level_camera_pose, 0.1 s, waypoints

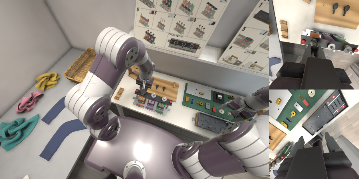R 524 603 195, -1 100 1, 59 1 -80, 74. L 61 626 374, 1 100 3, 93 0 -36, 23. Base. Camera 819, 0 86 51, 100 0 0
R631651299499600501559501420074 L515657343501600503593500464023 B500500500

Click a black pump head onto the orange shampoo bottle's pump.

R631651299500600501559501420074 L516657343501600502593500464012 B500501500
